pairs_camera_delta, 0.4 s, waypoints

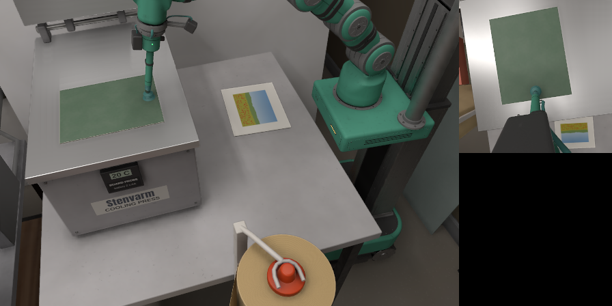R -220 -140 1039, -19 69 70, -28 -72 63, 0. Camera 990, -2 -65 -76

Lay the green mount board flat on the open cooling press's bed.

position x=-2 y=+5 z=+5 rotation rx=-0.1 ry=-0.2 rz=+0.2 grip=+40
